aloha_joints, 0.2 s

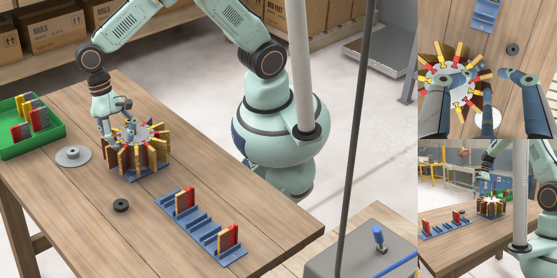R joints -13 22 91 18 64 -6, 444 190 144, -19 28 -94, 97 19 -13, 43, tips 0 -30 146, 26 15 147, -25 15 147. Torso joints 203. Base. Camera 528 1509 1120, -20 -78 -60, -97 25 0
[-0.234, 0.392, 1.596, 0.316, 1.118, -0.101, 0.30, 0.000, -0.030, 0.146, 0.026, 0.015, 0.147, -0.025, 0.015, 0.147, 0.203, 0.000, 0.000, 0.000]

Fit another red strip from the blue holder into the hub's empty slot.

[-0.377, 0.400, 1.595, 0.249, 1.145, -0.134, 0.30, 0.000, -0.030, 0.146, 0.026, 0.015, 0.147, -0.025, 0.015, 0.147, 0.203, 0.000, 0.000, 0.000]
